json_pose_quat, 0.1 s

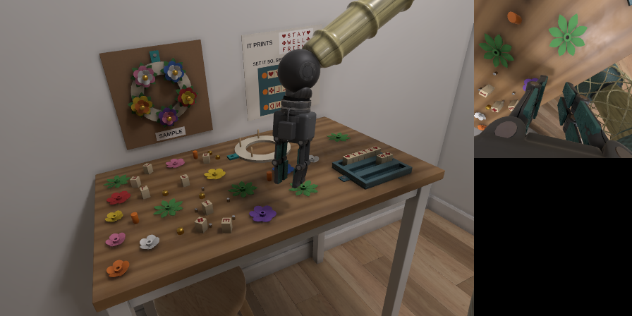R 573 1 870, -10 19 -98, -90 -43 1, 31. Base. Camera 123 391 1235, 77 -44 -46, -53 -84 -9
{"arm": {"position": [0.573, 0.001, 0.870], "rotation": [0.056, -0.839, 0.533, 0.094], "gripper": 0.031}, "base": [0.000, 0.000, 0.000]}

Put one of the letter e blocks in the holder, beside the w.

{"arm": {"position": [0.577, 0.062, 0.869], "rotation": [0.037, -0.877, 0.474, 0.069]}}
